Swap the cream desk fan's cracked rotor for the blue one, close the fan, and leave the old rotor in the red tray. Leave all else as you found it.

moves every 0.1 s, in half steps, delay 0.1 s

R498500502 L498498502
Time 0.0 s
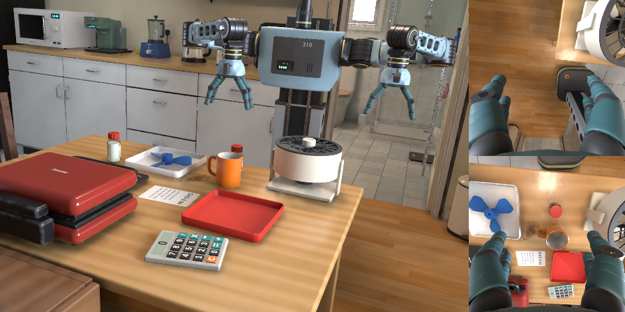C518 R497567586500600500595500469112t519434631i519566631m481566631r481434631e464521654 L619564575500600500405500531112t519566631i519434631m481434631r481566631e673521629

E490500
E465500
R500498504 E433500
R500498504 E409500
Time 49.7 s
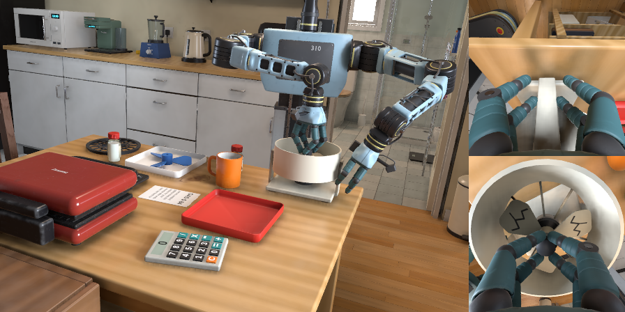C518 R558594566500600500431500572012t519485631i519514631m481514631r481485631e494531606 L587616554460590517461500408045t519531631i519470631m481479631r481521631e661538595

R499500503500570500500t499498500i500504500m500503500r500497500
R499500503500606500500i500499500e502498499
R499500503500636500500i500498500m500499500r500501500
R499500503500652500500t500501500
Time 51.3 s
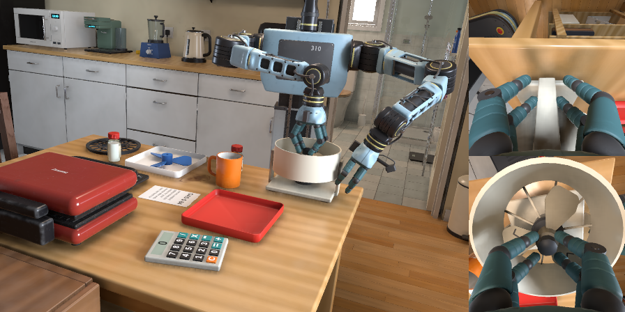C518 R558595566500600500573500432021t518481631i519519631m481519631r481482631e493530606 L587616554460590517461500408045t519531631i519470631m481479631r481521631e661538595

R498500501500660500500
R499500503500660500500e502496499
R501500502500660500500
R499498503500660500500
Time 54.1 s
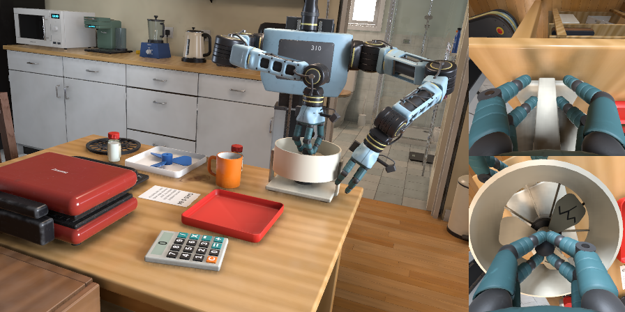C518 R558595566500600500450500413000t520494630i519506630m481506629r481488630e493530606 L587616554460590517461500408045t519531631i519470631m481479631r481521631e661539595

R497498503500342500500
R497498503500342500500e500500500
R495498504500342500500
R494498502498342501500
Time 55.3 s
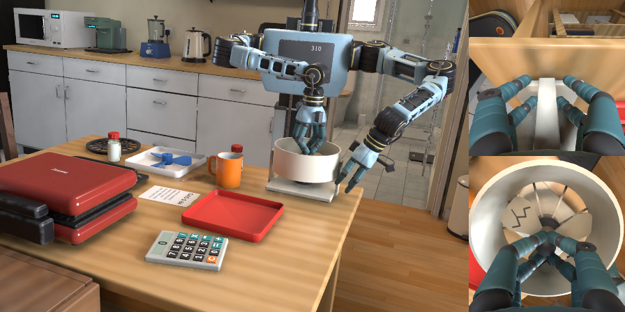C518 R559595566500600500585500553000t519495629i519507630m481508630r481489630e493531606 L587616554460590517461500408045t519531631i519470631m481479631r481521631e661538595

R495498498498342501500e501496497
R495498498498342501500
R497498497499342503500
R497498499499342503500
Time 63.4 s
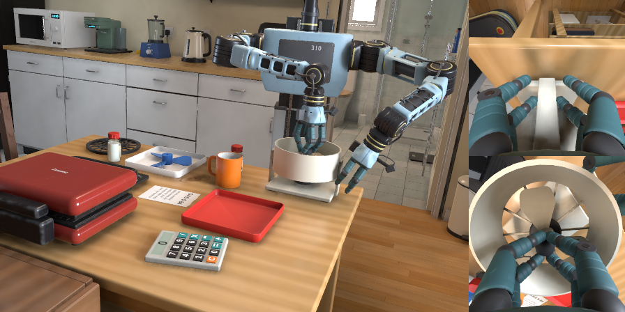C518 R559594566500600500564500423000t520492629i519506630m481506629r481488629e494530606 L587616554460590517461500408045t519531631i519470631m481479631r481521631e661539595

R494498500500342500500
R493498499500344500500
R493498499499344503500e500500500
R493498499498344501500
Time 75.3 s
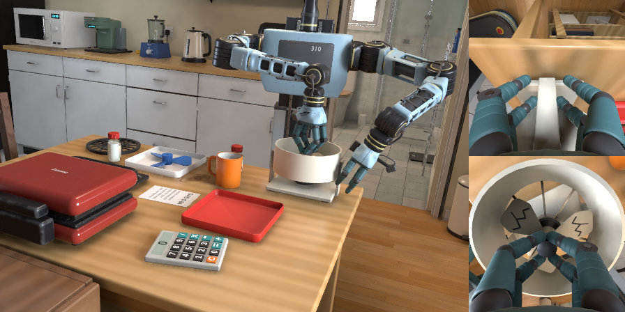C518 R559594565501600500430500572008t519487630i519511630m481512631r481488630e494531606 L588615554460590517461500408045t519531631i519470631m481479631r481521631e661539595

R497498503500552500500i500511501m500510501r500491501e502494499
R499500503500590500500t500498500i500505500m500504500r500497500
R499500503500622500500i500501500m500499500
R499500503500646500500i500498500m500498500r500501500e502498499
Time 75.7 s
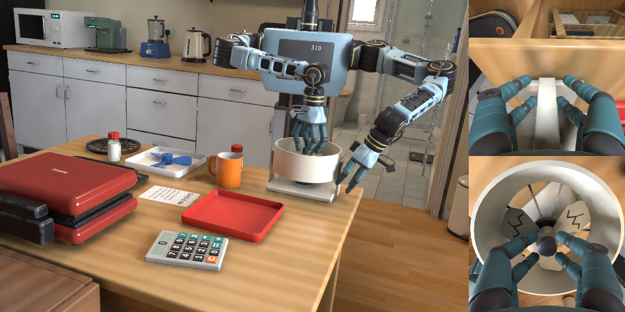C518 R559594565500600500466500594024t518481631i519521631m481520631r481480631e494531606 L588616554460590517461500408045t519531631i519470631m481479631r481521631e661539595

R499500503500656500500t500501500
R498498501500660500500
R498498501500660500500e504498499
R499498503500660500500
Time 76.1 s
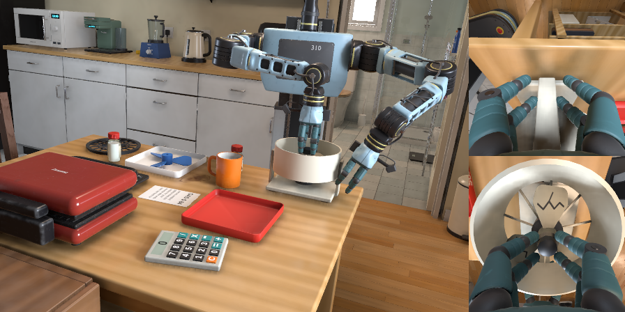C518 R559594565500600500550500586021t518481631i519519631m481519631r481481631e494531606 L588616554460590517461500408045t519531631i519470631m481479631r481521631e661539595

R499500503500660500500
R499500503502660499500e504498499
R499500503502660499500
R499498503500660500500
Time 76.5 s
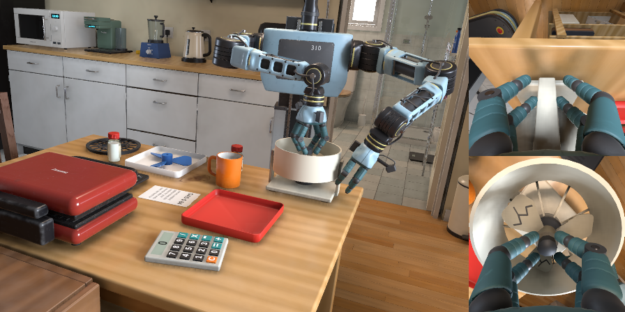C518 R559594566500600500599500515021t518482631i519519631m481519631r481481631e494530606 L588616554460590517461500408045t519531631i519470631m481479631r481521631e661539595

R501498502500660500500
R501498502500660500500e504496499
R498498501500660500500
R498498501500660500500
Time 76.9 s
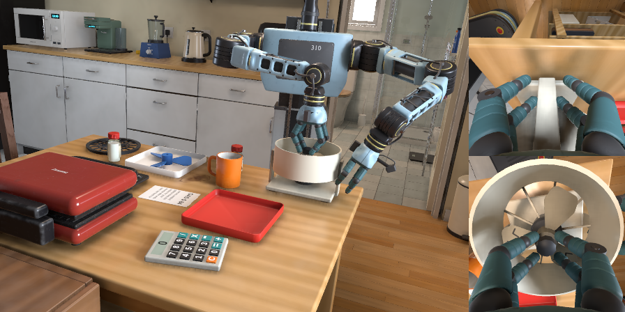C518 R559594566500600500573500432021t518482631i519519631m481519631r481481631e494530606 L588616554460590517461500408045t519531631i519470631m481479631r481521631e661539595

R499500503500660500500
R499500503500660500500e500500500
R499500503500660500500
R498498501500660500500
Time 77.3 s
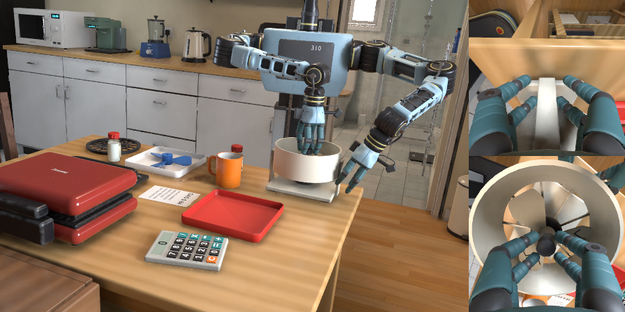C518 R559594566500600500492500400021t518482631i519519631m481519631r481481631e494530606 L588616554460590517461500408045t519531631i519470631m481479631r481521631e661539595

R499498503500660500500e498498501
R499498503500660500500
R499500503498660501500e501494497
R499500503500660500500
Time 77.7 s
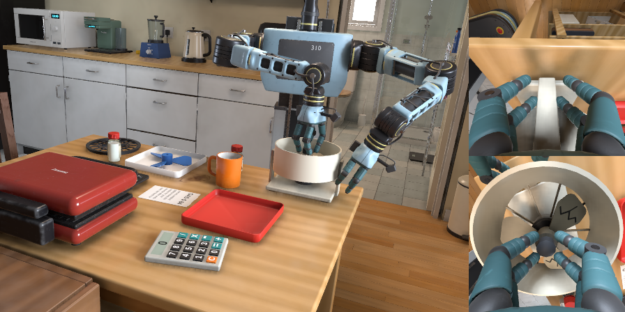C518 R559594566500600500417500444021t518482631i519519631m481519631r481481631e494530606 L588616554460590517461500408045t519531631i519470631m481479631r481521631e661539595

R499500503500652500500
R499498503500610500500
R498498501500562500500
hold
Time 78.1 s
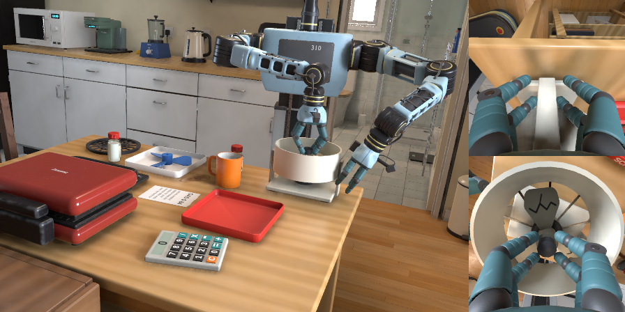C518 R559594566500600500400500508021t518482631i519519631m481519631r481481631e494530606 L588616554460590517461500408045t519531631i519470631m481479631r481521631e661539595

hold
R499500503
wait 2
Rt500504500i500495500m500495500r500504500
R499498503500498500500
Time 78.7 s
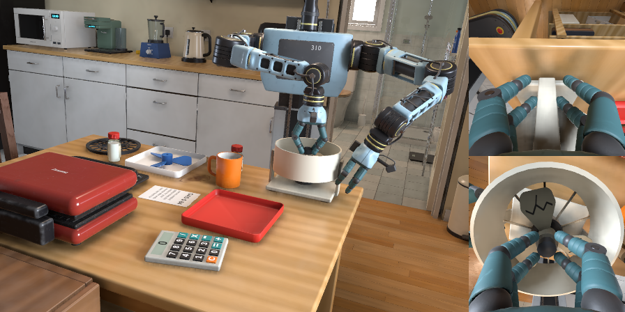C518 R559594566500600500401500511021t518482631i519518631m481518631r481481631e494530606 L588616554460590517461500408045t519531631i519470631m481479631r481521631e661539595

R499498503500496500500t500504500i500495500m500495500r500504500
Rt500504500i500495500m500495500r500504500e503494497
R499500503500492500500t500504500i500495500m500494500r500504500
R499500503500484500500t500504500i500495500m500499500r500502500
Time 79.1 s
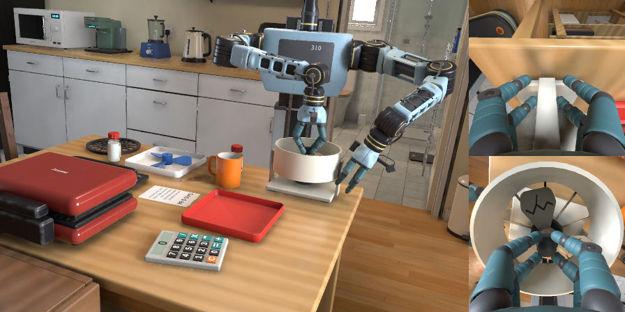C518 R559594566500600500400500510009t518487631i519512631m481513632r481485631e494529606 L588616554460590517461500408045t519531631i519470631m481479631r481521631e661539595

R499500503498462501500t500505500i500495500r500499500
R500498500498436501500t500505500i500494500
R498498501500400500500t500505500
R499498503500372500500t500502499i500496498m500495498r500504499e501500497
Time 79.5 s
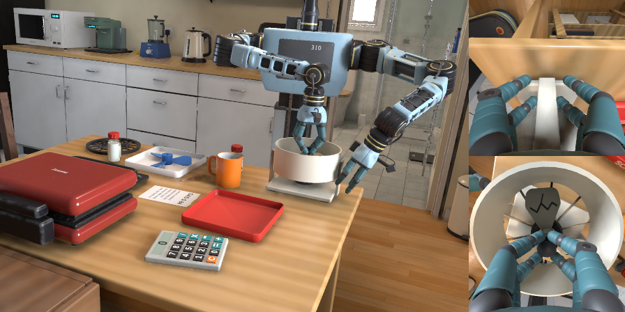C518 R559594566500600500401500486000t519492631i519508632m481513632r481485631e494530606 L588616554460590517461500408045t519531631i519470631m481479631r481521631e661539595

R499500503500354500500t500505497i500490494m500488495r500512496
R499498503500346500500t500509494i500483490m500481491r500519492
R499498503500344500500t500511495i500482490m500480491r500520491e500502500
R499498503500342500500t499510495
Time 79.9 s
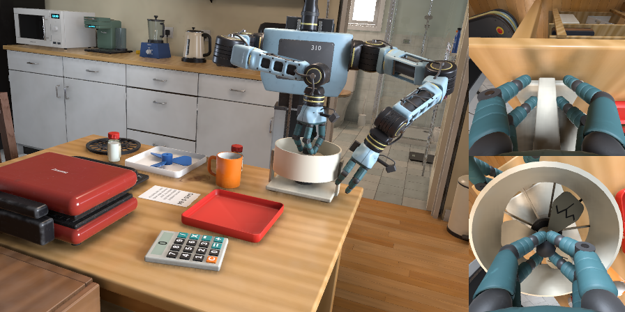C518 R559594566500600500441500419000t519494630i519505630m481509630r481488631e494530606 L587616554460590517461500408045t519531631i519470631m481479631r481521631e661539595

R499496503499342498500t499510495
R499496503500342500500t499510495i500482490e500500500
R499496503500342500500
R499496503500342500500
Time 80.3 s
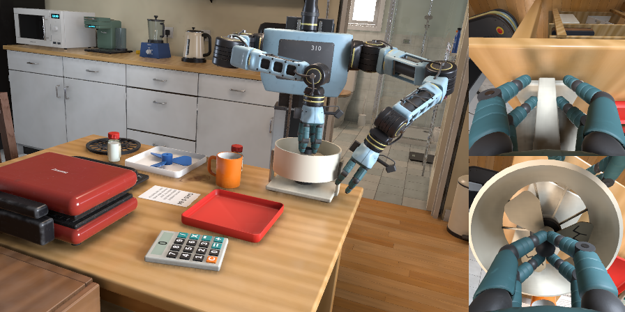C518 R559594566500600500525500403000t520494630i519505630m481506630r481490630e494530606 L587616554460590517461500408045t519531631i519470631m481479631r481521631e661539595

R499496503500342500500e504498499
R496496501500342500500
R496496501500342500500
R496496500500342500500e502498499
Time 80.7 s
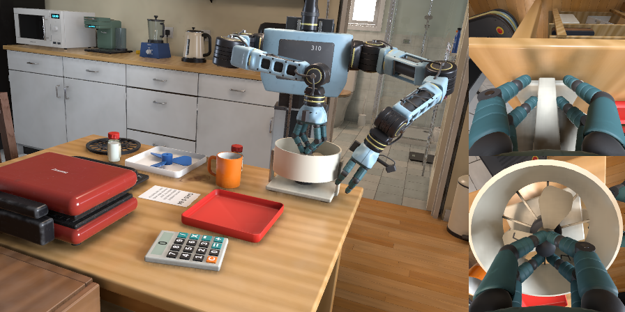C518 R559594566500600500591500458000t520494630i519505630m481506630r481490630e494530606 L587616554460590517461500408045t519531631i519470631m481479631r481521631e661539595

R496496500500342500500
R496496500500342500500
R497498499498342501500
R498500501498344501500e502498499
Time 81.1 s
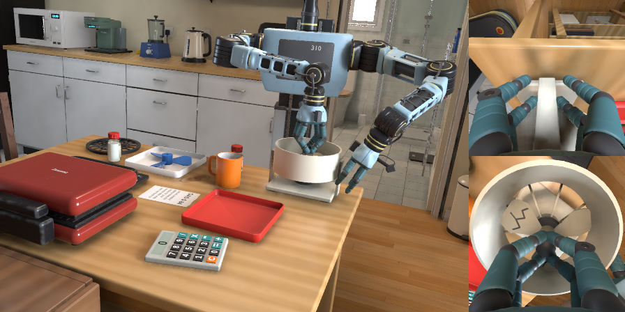C518 R559594566500600501590500544000t520494630i519505630m481506630r481491630e494531606 L588616554460590517461500408045t519531631i519470631m481479631r481521631e661539595

R498500501497344499500
R498500501500342500500
R498498501500342500500
R498498501500342500500e504498499
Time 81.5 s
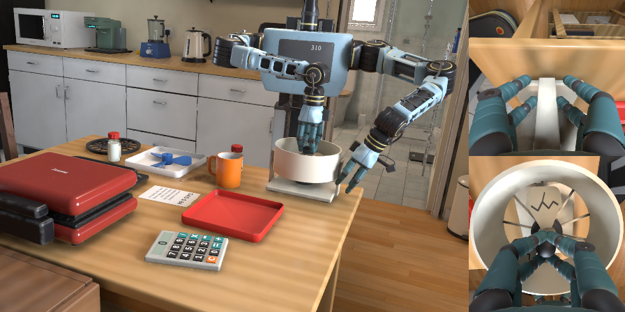C518 R559594566500600500524500597000t520494630i519505630m481506630r481491630e494531606 L588616554460590517461500408045t519531631i519470631m481479631r481521631e661539595

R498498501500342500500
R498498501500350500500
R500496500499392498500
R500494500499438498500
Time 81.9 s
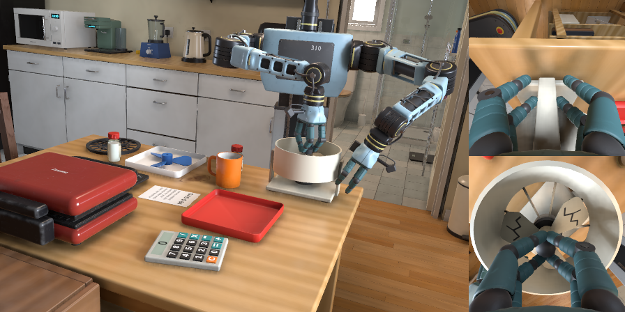C518 R559594566500600501442499581000t520494630i519505630m481506630r481491630e494531606 L588616554460590517461500408045t519531631i519470631m481479631r481521631e661539595

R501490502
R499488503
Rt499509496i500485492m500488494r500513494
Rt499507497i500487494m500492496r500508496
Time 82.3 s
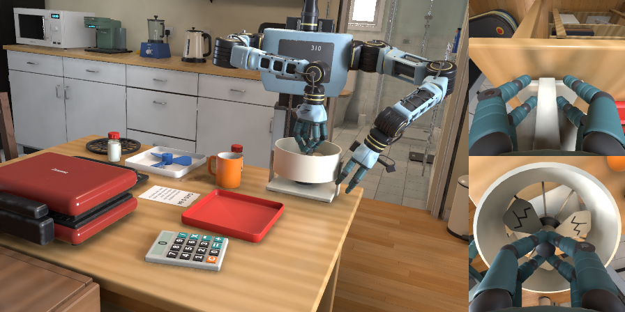C518 R559593566500600500428500570000t520494630i519505630m481504629r481492629e494530606 L588616554460590517461500408045t519531631i519470631m481479631r481521631e661539595

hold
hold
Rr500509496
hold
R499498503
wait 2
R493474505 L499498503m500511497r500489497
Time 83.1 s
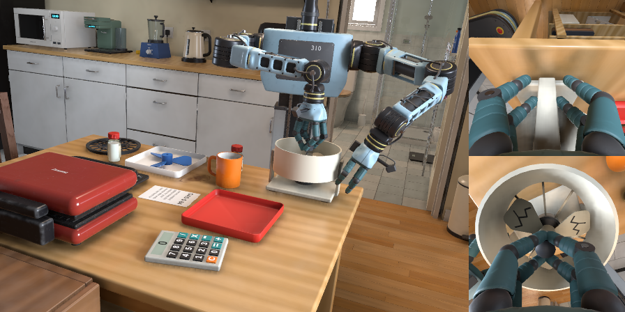C518 R559592566501600500428500570000t520494630i519506631m481504629r481492629e494530606 L588616554460590517461500408045t519531631i519470631m481479631r481521631e661539595

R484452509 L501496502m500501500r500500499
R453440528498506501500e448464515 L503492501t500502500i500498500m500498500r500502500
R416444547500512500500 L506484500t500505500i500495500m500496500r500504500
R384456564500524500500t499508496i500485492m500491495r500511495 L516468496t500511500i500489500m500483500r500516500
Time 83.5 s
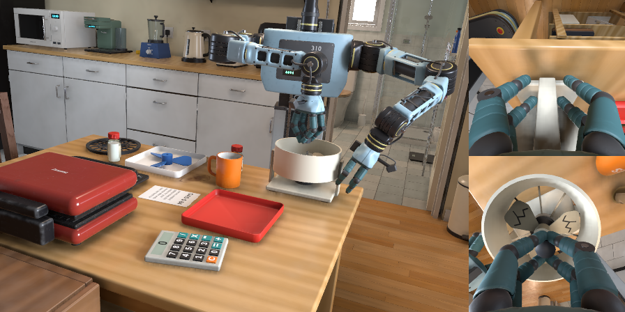C518 R553584569500600499430501572000t520494630i519506631m481504629r481492629e486526608 L588615554460590517461500408048t519533631i519468631m481477631r481524631e661539596

R367468576502534499500t499510495i500483491m500489494r500513494 L527450491t500510500i500489500m500480500r500519500
R360476580503542501500t499511495i500482490m500487493r500514493e369488577 L541436484t500506500i500493500m500485500r500515500e520474513
R358482581503544501500r500514493e374490590 L552426479r500507500e523468514
R362484580503546501500 L543420483
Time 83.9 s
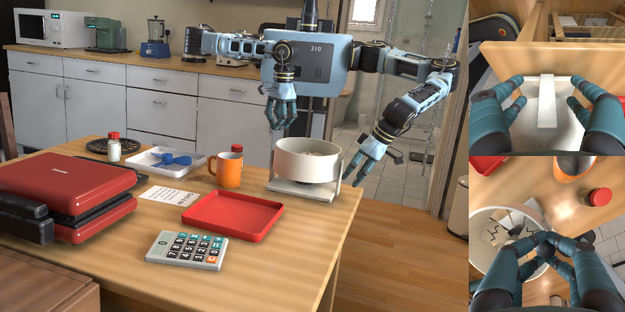C518 R531580580501600499446501584000t520494630i519505630m481504629r481492629e465524619 L594606551460590517461500408067t519542631i519459631m481459631r481541631e665535598

R368486575503546501500 L523414493
R390486564503540501500 L495400504499500496500
R413490550503532501500 L469386515496500491500
R446494533503520503500 L438388527492500480500e472448479
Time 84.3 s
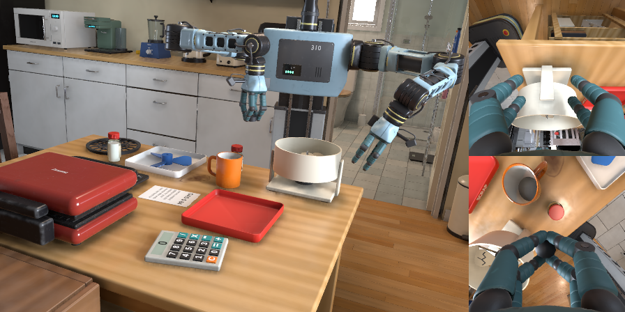C518 R513577591501600499467501594000t520494630i519505631m481504629r481492629e450524636 L595590551461591516461499408067t519542631i519459631m481458631r481542631e667530599

L408402539489500472500e446440463
R490498508t499509496i500484492m500490495r500511495 L382434550486500465500e417440449
Rt499507497i500487494m500493497r500508497 L367466556485500463500e391448443
L365504557484500461500e371462442
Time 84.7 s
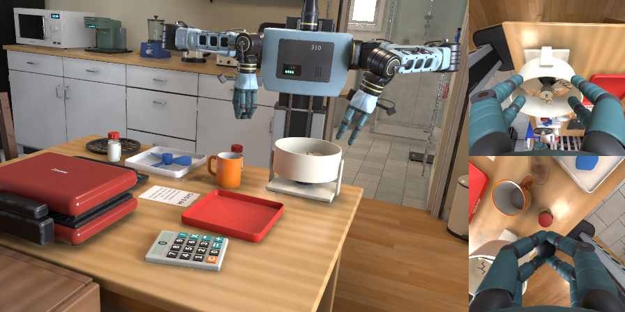C518 R509577593500600500471500596000t520494630i519506631m481504629r481492629e448524639 L579578557478597509461500408067t519542631i519459631m481458631r481542631e656520592

Rm500492496r500509496 L374530555483500464500e363476450
L398542546485500469500e375488462
L424542535488500477500e395496476
L455528522492500486500
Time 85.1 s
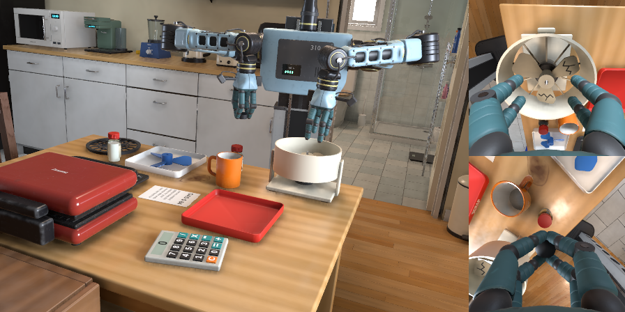C518 R509577593500600500471500596000t520494630i519506631m481504629r481492629e448524639 L561583565497600501461500408067t519542631i519459631m481458631r481542631e636517585

hold
hold
L501500502
hold
